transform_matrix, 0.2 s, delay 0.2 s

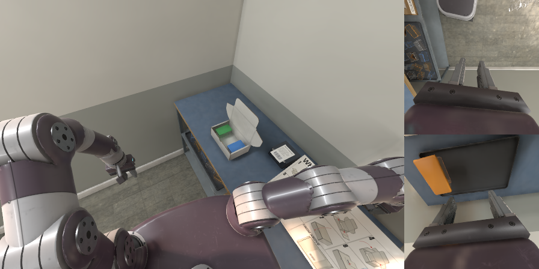R -42 -736 134, 4 -15 -99, 97 22 1, 75. L 365 198 182, -4 0 -100, 1 100 0, 30. Base. Head -18 53. Camera 11 -26 843, 57 -18 -80, -31 -95 0
right matrix: -0.219 0.975 0.043 -0.042 0.963 0.223 -0.148 -0.736 -0.154 0.009 -0.988 0.134; gripper: 0.075
left matrix: -0.999 0.007 -0.043 0.365 0.007 1.000 -0.002 0.198 0.043 -0.002 -0.999 0.182; gripper: 0.030
base: 0.000 0.000 0.000
head: -0.312 0.926

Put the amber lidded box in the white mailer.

right matrix: -0.218 0.975 0.037 -0.138 0.963 0.221 -0.151 -0.729 -0.155 0.003 -0.988 0.112
left matrix: -0.999 0.007 -0.043 0.365 0.007 1.000 -0.002 0.198 0.043 -0.002 -0.999 0.183
